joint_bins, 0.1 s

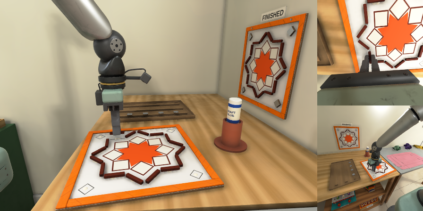R joints -30 21 5 120 -3 39 29, 396 240 815, 0 0 -100, 13 -99 0, 7. Torso joints 403. Base. Camera 492 -230 1024, 5 96 -29, 100 -5 -1

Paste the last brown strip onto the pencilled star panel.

128 129 128 129 128 126 128 14 128 128 128 128
